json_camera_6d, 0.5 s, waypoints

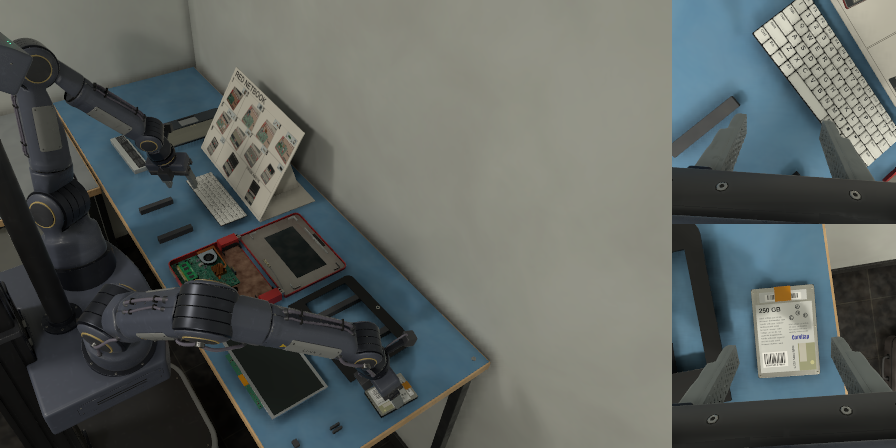R 108 351 1248, 26 56 78, 51 61 -61, 84. L -442 -116 1645, 13 49 86, 98 4 -17, 66. Base. Camera 1160, 5 -73 -68
{"right": {"position": [0.108, 0.351, 1.248], "rotation": [0.819, -0.558, 0.133, 0.513, 0.608, -0.606], "gripper": 0.084}, "left": {"position": [-0.442, -0.116, 1.645], "rotation": [0.116, -0.869, 0.480, 0.984, 0.036, -0.173], "gripper": 0.066}, "base": [0.000, 0.000, 0.000]}

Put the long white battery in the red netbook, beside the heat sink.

{"right": {"position": [0.108, 0.351, 1.248], "rotation": [0.819, -0.558, 0.133, 0.513, 0.607, -0.607], "gripper": 0.084}, "left": {"position": [-0.576, -0.221, 1.757], "rotation": [-0.332, -0.855, 0.398, 0.935, -0.241, 0.261], "gripper": 0.066}, "base": [0.000, 0.000, 0.000]}
